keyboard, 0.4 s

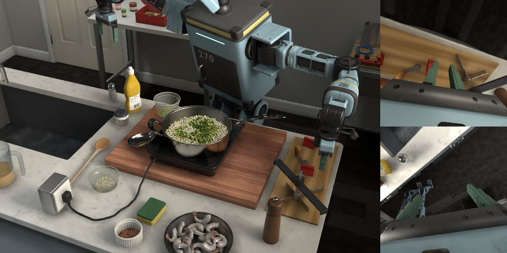R -402 904 2090, 0 100 0, -70 0 71, 110. L 475 1054 1289, 0 100 -2, -31 -2 -95, 27. Base. Camera 1152, 0 57 82, 100 0 0

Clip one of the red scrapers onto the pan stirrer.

L> a30 f12 w43 e5
